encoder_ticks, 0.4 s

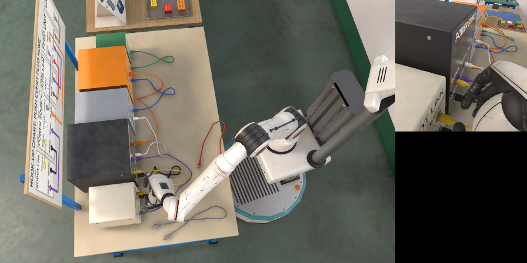R joints -19 43 87 146 -73 3, 747 32 129, 46 -11 -88, -22 -98 1, 13, tips 24 43 154, 24 92 157, 9 62 99, -14 58 87, -31 57 78. Torso joints 584. Base. Camera 666 408 1683, -15 -35 -93, -94 33 3
1837,2538,3042,3714,1214,2084,13,24,43,154,24,92,157,9,62,99,-14,58,87,-31,57,78,584,0,0,2048

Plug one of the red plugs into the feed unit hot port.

1829,2499,3089,3721,1213,2084,12,24,43,154,25,91,156,8,61,105,-14,56,92,-30,54,83,584,0,0,2048
